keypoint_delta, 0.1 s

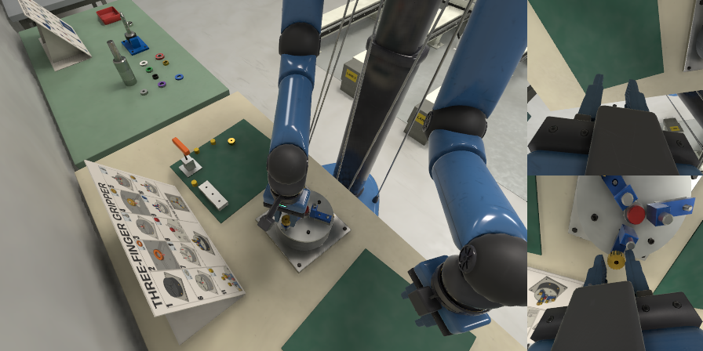R 27 632 312, 1 100 1, 94 -1 -35, 30. L 246 540 90, 0 100 0, -26 0 97, 35. Base. Camera 763, -4 82 57, 100 5 0

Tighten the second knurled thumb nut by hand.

R501501501514499494486499504 L500500500 B500500500
